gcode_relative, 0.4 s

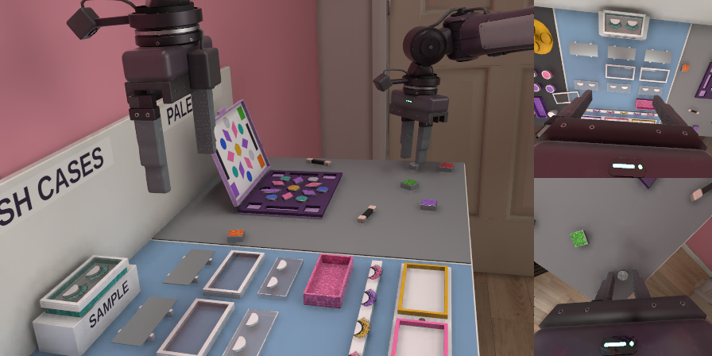R 264 -373 29, 7 7 -99, 71 -70 0, 31. L 469 201 208, 0 0 -100, 0 -100 0, 110. Base. Camera 212 715 391, 29 -89 -35, -96 -29 -7

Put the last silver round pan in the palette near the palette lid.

T1 G91 G1 X0.1 Y-0.1 Z-8.7
